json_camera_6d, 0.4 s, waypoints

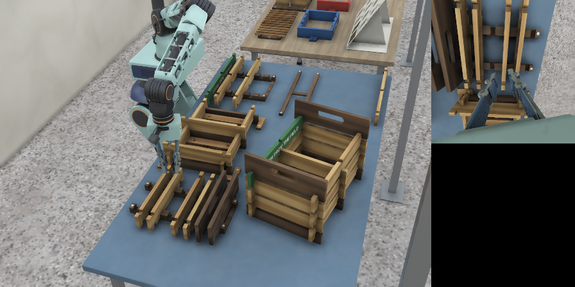R -144 72 1595, 6 80 60, -100 3 6, 26. Base. Camera 1944, -7 -79 -61
{"arm": {"position": [-0.144, 0.072, 1.595], "rotation": [-0.027, 0.604, -0.796, -0.998, 0.030, 0.057], "gripper": 0.026}, "base": [0.000, 0.000, 0.000]}

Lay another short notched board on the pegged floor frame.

{"arm": {"position": [-0.156, 0.101, 1.583], "rotation": [-0.291, 0.589, -0.754, -0.955, -0.131, 0.267], "gripper": 0.026}, "base": [0.000, 0.000, 0.000]}
